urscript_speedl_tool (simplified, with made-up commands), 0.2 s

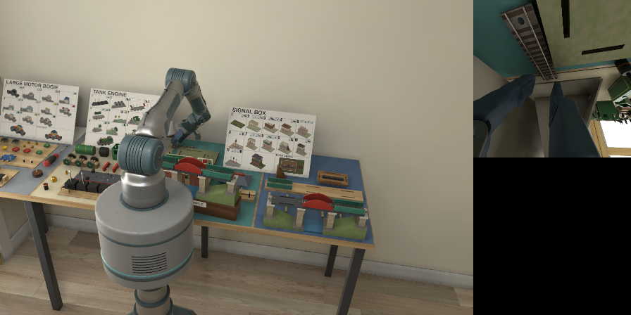R -275 1064 1902, -59 78 22, -55 -18 -82, 31. Base. Camera 1102, 3 52 86, 100 -5 0

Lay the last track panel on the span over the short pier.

speedl(in_tool([0.002, 0.007, -0.005, -0.57, -0.01, -0.67]), a=5)
rq_move(158)
set_base([0.000, 0.000, 0.00])
